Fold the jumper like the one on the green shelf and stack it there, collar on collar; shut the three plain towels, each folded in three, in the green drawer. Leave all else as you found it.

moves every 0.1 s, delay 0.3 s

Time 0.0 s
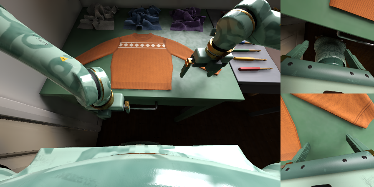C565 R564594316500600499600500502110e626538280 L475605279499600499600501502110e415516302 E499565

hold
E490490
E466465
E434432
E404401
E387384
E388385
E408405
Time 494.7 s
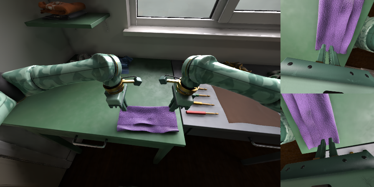C547 R539598316486599501508500600011e611551284 L485598317514599499492500400011e407549302 E505548

R494502501501500505495 L518502498500500499493
R494503501501500506500 L519502499500500499500
R493504501501500506494 L518503499500500499495
R493504501501500506500 L518504498500500499500
R494505500500500506500 L518505498500500498500
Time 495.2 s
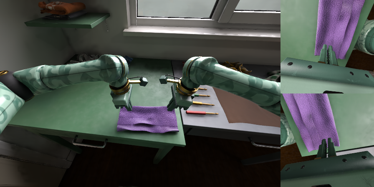C547 R536598317480598501508500600005e611553283 L492599316515599499492500400004e412550304 E505548

R494505500500500505500 L517506499
R494506500501500504500 L517506498
R493507500 L517507498
R494508500 L517509498e516511502
R495509500 L515511498
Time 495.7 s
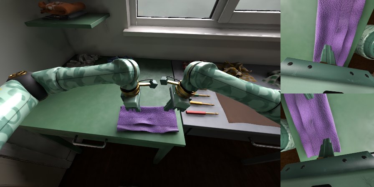C547 R533601317470595502508500600000e612559281 L501602316517598498492500400000e420552307 E505548

R497511500 L513511498
R498510499 L509509498
R499508499 L504507498
R500505500
L500501500
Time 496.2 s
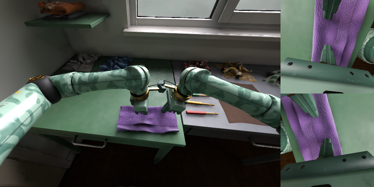C547 R530606317469595502508500600000e610562281 L509607315517599498492500400000e428557308 E505548

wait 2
L500499499
hold
R499500499
hold
R499501499
hold
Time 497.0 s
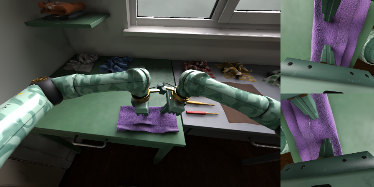C547 R530608317469595503508500600000e610564280 L510608315517598499492500400000e429558307 E505548

R500501500
R500501500
hold
hold
L500500498
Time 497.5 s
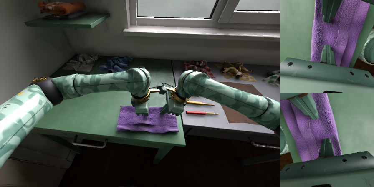C547 R530609317469595503508500600000e610564280 L510608315517598499492500400000e429558307 E505548

L499500495
L499500492
L499499490
L499499490
L499499490
L499500490
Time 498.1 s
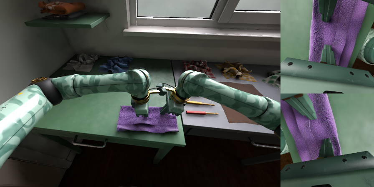C547 R530609317469595503508500600000e610564280 L510609313517598499492500400000e428558307 E505548

L499500490
L499500490
L499499490
L499499490
L499499490
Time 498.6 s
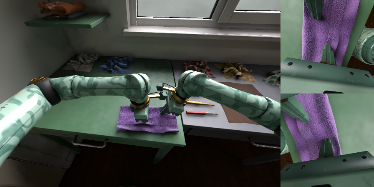C547 R530609317469595503508500600000e610564280 L509609308517598499492500400000e428558307 E505548

L499499490
L499499489
L499499489
L499499490
L499499490
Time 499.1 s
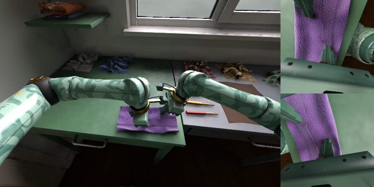C547 R530609317469595503508500600000e610564280 L509608302517598499492500400000e427558307 E505548

L499498490
L499498491
L500499494
L500500497
hold
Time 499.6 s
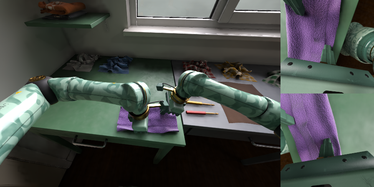C547 R530609317469595503508500600000e610564280 L508608297517598499492500400000e427557308 E505548

hold
L500499499
R500498500500500500510 L500498499500500500510
R501492499500500498507 L499493498500500501507
R503485498499501496500 L497489497500500502500
R504481497499500495506 L495486497501500503508
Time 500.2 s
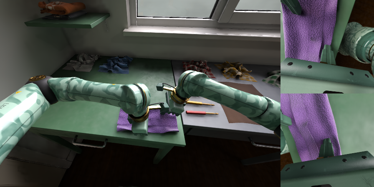C547 R530609317469595503508500600000e610564280 L508608296517598498492500400000e427557308 E505548

R506482495499500493512 L492487497501500503512
R508489491499500492500 L487491498500500504500
R509496487499500491517 L482496499500500505505e492493500
R510500481499500491500 L477498500500500505500
R511500475499500491519 L472499501501500505504
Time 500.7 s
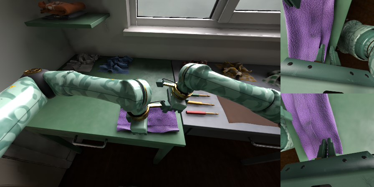C547 R532602316476597502508500600004e610557283 L506602295514599499492501400016e428551309 E505548

R511499469499500491500 L467499502501500506500
R511499467499500491503 L465499502500500506500
R510500471499500493500 L469499502500500504500
R507500477499500495500 L477500501500500503500
R503500487 L488500501
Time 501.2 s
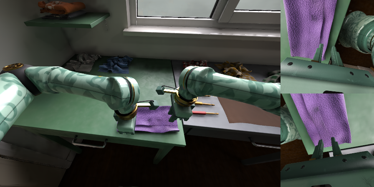C547 R538601305492600501509500600025e611551284 L493601295505600500492501400025e419546307 E505548

L496500500500500501503
hold
hold
hold
hold
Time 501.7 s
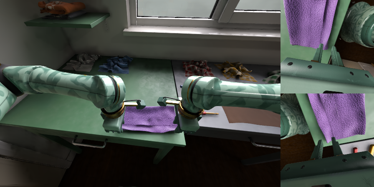C547 R541601295500600500509500600028e612547283 L483601296500600500492500400028e411544304 E505548

R501502499501500500500 L499501500501500500500
R501504499502500499500 L498504501502500500500
R502507499503500499500 L496508501503500500500
R502509499503500500500 L496510501503500500500
R501511499502500500500 L498511500502500500500
R501511500 L499511500
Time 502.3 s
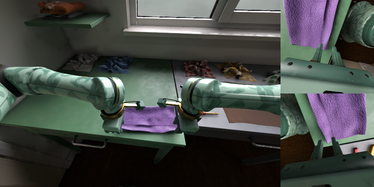C547 R541602295501600502509498600028e612548283 L482602296500600502492502400028e410545304 E505548

R500509500 L499509500e500511498
R500506499 L500506500
R500503499 L500503500
hold
hold
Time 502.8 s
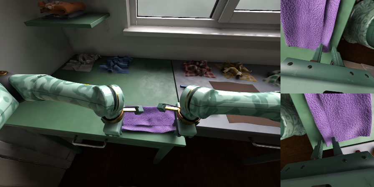C547 R542608295501600504509496600028e613552282 L481608296500600504492504400028e409550303 E505548

hold
R500500500 L500500499
R500501500 L500501499
hold
R500501499 L500502500
R500502499 L500502500
R500502500 L500502500
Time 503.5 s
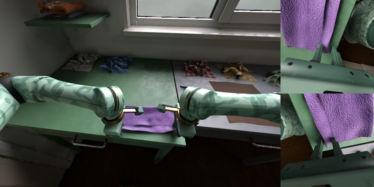C547 R542609295501600504509496600028e613553282 L481609296500600504492504400028e409551303 E505548

R500502500 L500502499
L500502499
hold
hold
R500501500500500500497 L500501500500500500496
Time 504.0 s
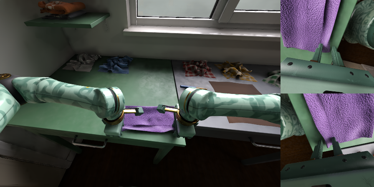C547 R542610296501600504509496600028e613554282 L481610296500600504492504400028e409552303 E505548

hold
R500501500499500500497 L500502500500500500497
R500502501 L500502501
R500502501500500500496 L500501501500500500497
R500501501 L501501502
R500501501499500500497 L500502502499500500497
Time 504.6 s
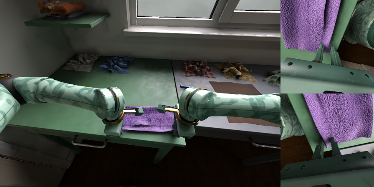C547 R542610296501600505508495600022e613554282 L481610297500600505492505400021e409552303 E505548

hold
R500502501500500500497 L500501501500500500497
R501502502 L500502502
R501501502499500500494 L500502502500500500493
R501501502499500500494 L500501502500500500493
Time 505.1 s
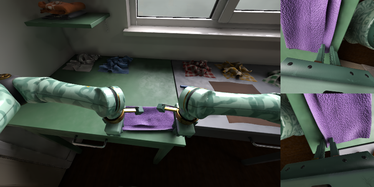C547 R542609297501600505508495600013e613554282 L481610298500600504492504400013e409552303 E505548

R500502502 L499503502
R500502502 L499503502
L500502501
hold
hold
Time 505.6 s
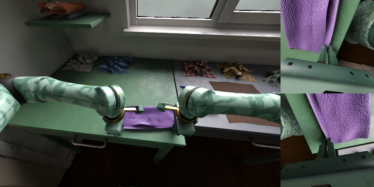C547 R542609297501600504508496600005e613554282 L481609298500600505492505400007e409552303 E505548

hold
R500497501 L499498502
R500492501500500501500 L499493502
R500486502501500501495 L499488503500500499500
R501481503501500501500 L499483504501500498500
R501478504502500501500 L499480505501500498495
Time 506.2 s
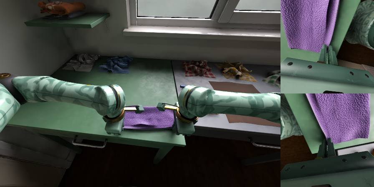C547 R542609298501600504508496600004e613553282 L481609299500600505492505400005e409551303 E505548

R501479504502500501500 L500479506501501499500
R501481504501500501500 L500480507502501499500
R500481505501500501500 L500481508
R500484505502501501500 L500484507501499500500
R500489503 L500488505501499500500
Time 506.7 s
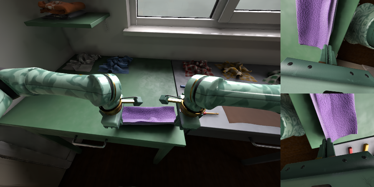C547 R542598300498600507508493599002e614545282 L481599301503600506491506401002e407543303 E505548

R500494502 L500494502
hold
hold
hold
hold
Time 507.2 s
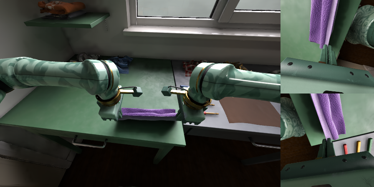C547 R542592302497600509509491599002e615542282 L481593304504600508492508401002e407540303 E505548

hold
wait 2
R501492501501500499500 L500492503501500500500
R501483503502500499500 L500482506502500500500
R500473505503500500500 L501472509504500500500
R500466508504499500500 L501466512505500499500
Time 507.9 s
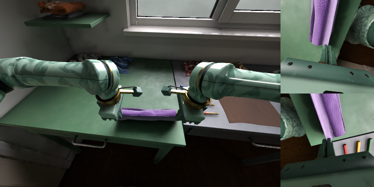C547 R542592302497600509509491599002e614542282 L481593304504600508492508401002e407540303 E505548

R501464510505499499500 L502464514505500499500
R501463511505500499500 L502463516505500500500e502480499
R501464513505501499500 L501464516505500500500
R501463516506500499500 L501463517506500500500
R501464518507500500500e496483499 L502464518507500500500
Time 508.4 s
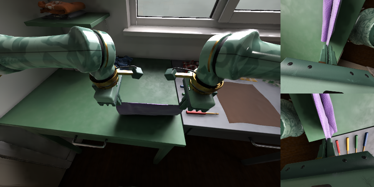C547 R542576306498599516508484598002e614532282 L482576311505599515492516402002e407529302 E505548

R502464519507500500500e496485499 L502464519507500499500
R503465520507500499500e495486500 L502465519507500499500
R502465520507501499500 L501464519507500499500
R502465520506501499500 L502464519506499499500
R502464520506500499500 L502465520506500500500
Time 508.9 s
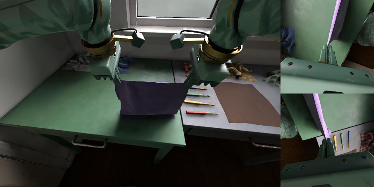C547 R543557316499596526508474596002e612521282 L483557321506596526492526404002e409519301 E505548

R502464520506500500500 L502465520506500500500
R502466519506500500500 L501466519506500500500
R501473515506500499500 L501472515506500499500
R501480511 L501480511
R500489506502500500500 L501489506502499500500
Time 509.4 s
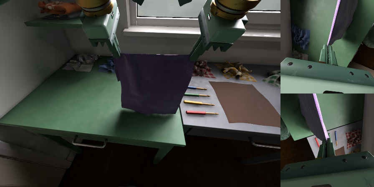C547 R544538327500593536509464593002e608512282 L484538332506593536493536407002e413510299 E505548

hold
L500499500501500500500
R500499499
L499500499
hold
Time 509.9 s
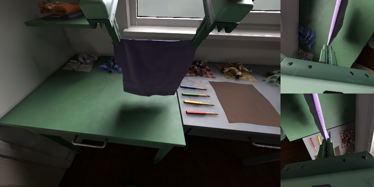C547 R544531331500591540508460591002e605509282 L484531337506591540494540409002e415506299 E505548

R500500499501501500500
hold
hold
hold
hold
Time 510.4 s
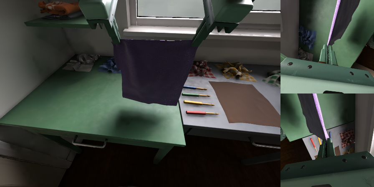C547 R544531331501591541509459591002e606509282 L484531337507591540493541409002e415506299 E505548

hold
hold
hold
hold
hold
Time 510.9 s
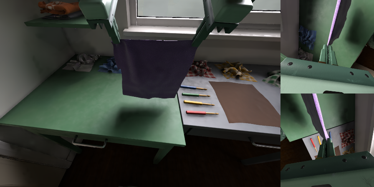C547 R544531331501591541509459591002e606509282 L484531337507591540493541409002e415506299 E505548

hold
hold
hold
hold
hold
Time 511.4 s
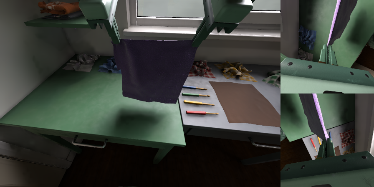C547 R544531331501591541509459591002e606509282 L484531337507591540493541409002e415506299 E505548

hold
hold
hold
hold
hold
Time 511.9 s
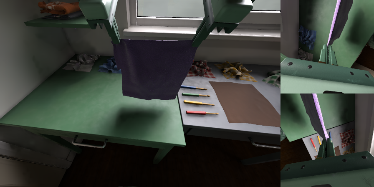C547 R544531331501591541509459591002e606509282 L484531337507591540493541409002e415506299 E505548

hold
hold
hold
hold
hold
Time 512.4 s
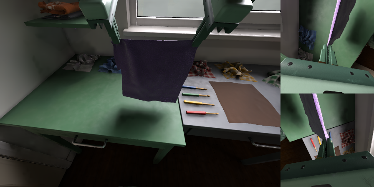C547 R544531331501591541509459591002e606509282 L484531337507591540493541409002e415506299 E505548

hold
hold
hold
R501499502 L500499502
R501500506 L500500505
